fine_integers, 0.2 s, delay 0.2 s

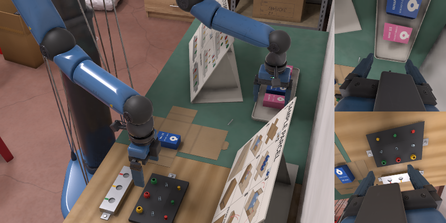R 569 -81 94, 0 0 -100, 60 -80 0, 94. L 529 433 79, 0 -1 -100, 79 62 0, 92. Base. Camera 1336 -427 1012, -67 37 -65, 53 84 -6
56945,-8095,9416,-29797,-9897,-8,9400,52895,43256,7881,13717,28214,-102,9176,0,0,0

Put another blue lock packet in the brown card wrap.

56947,-8105,9417,-29801,-9899,-5,9400,46990,52122,7526,13645,28372,-34,9176,11,-17,0
